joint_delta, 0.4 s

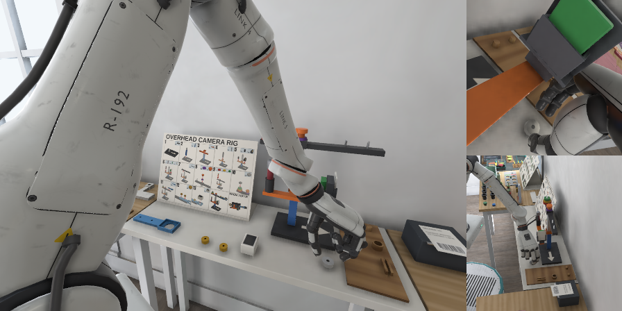R joints 2 22 121 -78 36 102, 605 -115 53, 0 -1 -100, 59 -81 1, 44, tips 22 34 176, 34 99 178, 9 99 178, -14 57 94, -30 55 85. Torso joints 472. Camera 74 -211 481, 72 62 -31, 65 -76 1

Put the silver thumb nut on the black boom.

R499530499459491556501t500500500i500500500m500500500r500500500l500500501
